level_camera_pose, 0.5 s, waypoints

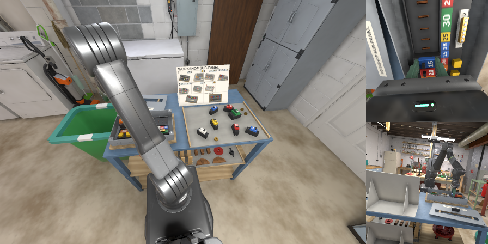R -328 582 563, 0 100 0, 13 0 -99, 39. Camera 668, 0 74 67, 100 0 0
R418646391500600500513500401039

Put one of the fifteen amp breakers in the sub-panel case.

R418646391500600500512500401000
